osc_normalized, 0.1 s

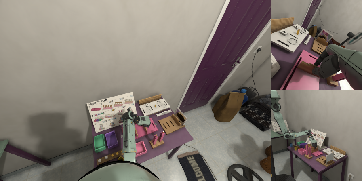R 499 -291 85, 0 -8 -100, -20 -98 8, 0, tips 18 44 149, 22 67 151, 8 53 80, -13 50 71. Base. Head -23 43. Camera 105 -32 955, 67 -29 -69, -40 -92 0

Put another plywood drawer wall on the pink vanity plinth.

[0.000, 0.000, 0.000, 0.000, 0.000, 0.000, 0.93, 0.001, -0.032, 0.000, -0.005, 0.032, -0.006, 0.000, -0.005, 0.028, 0.000, -0.006, 0.019, 0.000, 0.000, 0.000, 0.000, 0.000]
